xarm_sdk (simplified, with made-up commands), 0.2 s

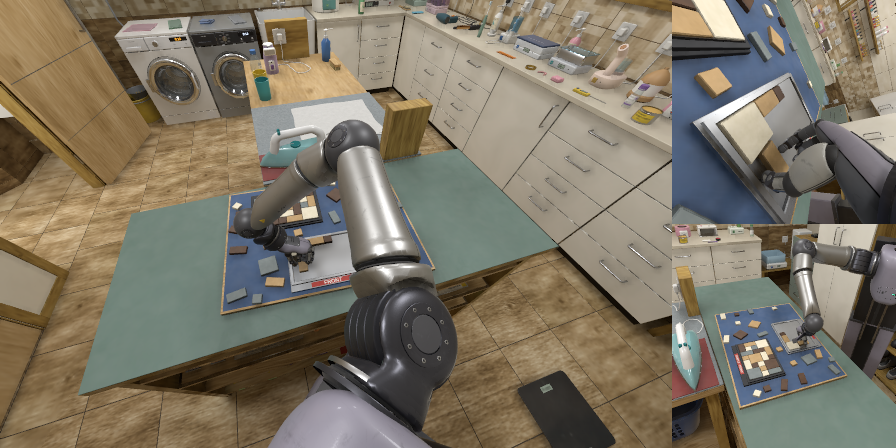R 353 -287 33, -15 14 -98, -70 -71 0, 18, tips 13 18 104, 13 62 105, 6 37 55, -8 35 49. Base. Head -57 52. Camera 92 -65 634, 34 -51 -79, -84 -55 0
arm.set_servo_cartesian([353.4, -287.1, 32.8, 180.0, 11.9, -44.4])
arm.set_gripper_position(190)
arm.move_thumb(12.6, 18.5, 104.2)
arm.move_index(12.9, 61.5, 105.4)
arm.move_middle(5.6, 36.6, 55.5)
arm.move_ring(-8.2, 35.3, 49.1)
base.move(0.0, 0.0, 0.0)
head.move(-56.7, 52.2)

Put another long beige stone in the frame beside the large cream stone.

arm.set_servo_cartesian([349.2, -285.1, 35.0, 182.6, 12.0, -43.9])
arm.set_gripper_position(193)
arm.move_thumb(12.9, 18.0, 104.3)
arm.move_index(12.9, 62.6, 105.5)
arm.move_middle(5.6, 36.8, 55.2)
arm.move_ring(-8.3, 35.3, 49.2)
base.move(0.1, 0.0, 0.0)
